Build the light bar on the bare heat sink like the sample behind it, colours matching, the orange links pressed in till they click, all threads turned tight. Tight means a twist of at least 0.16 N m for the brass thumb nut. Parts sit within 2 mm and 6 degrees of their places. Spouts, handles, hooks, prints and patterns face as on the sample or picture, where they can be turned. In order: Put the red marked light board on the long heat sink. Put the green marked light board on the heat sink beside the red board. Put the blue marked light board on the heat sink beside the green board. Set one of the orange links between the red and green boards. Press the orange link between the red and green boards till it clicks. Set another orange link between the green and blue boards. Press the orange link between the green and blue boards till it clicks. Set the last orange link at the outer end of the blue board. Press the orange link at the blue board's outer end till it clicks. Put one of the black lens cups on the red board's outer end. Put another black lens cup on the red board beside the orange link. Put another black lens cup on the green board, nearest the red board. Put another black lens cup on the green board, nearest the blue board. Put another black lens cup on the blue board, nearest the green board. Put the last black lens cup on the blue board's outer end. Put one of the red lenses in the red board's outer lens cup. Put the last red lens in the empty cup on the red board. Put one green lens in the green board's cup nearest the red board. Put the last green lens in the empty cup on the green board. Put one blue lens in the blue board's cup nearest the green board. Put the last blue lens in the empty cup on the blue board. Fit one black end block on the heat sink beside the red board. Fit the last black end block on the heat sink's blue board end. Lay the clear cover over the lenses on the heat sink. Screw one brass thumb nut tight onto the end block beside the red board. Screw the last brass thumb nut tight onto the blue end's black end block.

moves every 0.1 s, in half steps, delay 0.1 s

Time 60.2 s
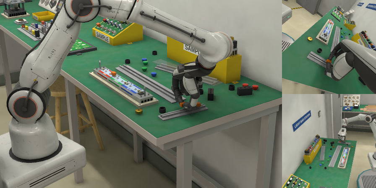C523 R532666606497600504458495591000t525550654i526580656m509563590r486559580l469559573e456568574

R454458541500534500500
R449470547500538500500
R447478550500538500500
R446482552501538498500
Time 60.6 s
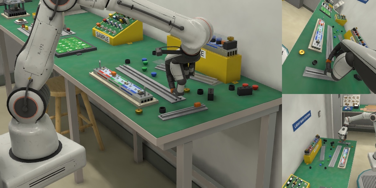C523 R524657614498600503482496598001t525550654i526580656m509564589r486560580l469559573e439560575

R446484552501538498500
R446484552501538498500
R446486552501540498500
R446486552501540498500
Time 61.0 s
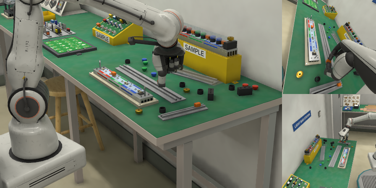C523 R513654625499600503511497599001t525550654i526580656m509564589r486560580l469559573e419555575

R446486552501538498500
R447486550501536498500
R447488550501536498500
R449490547501534498500
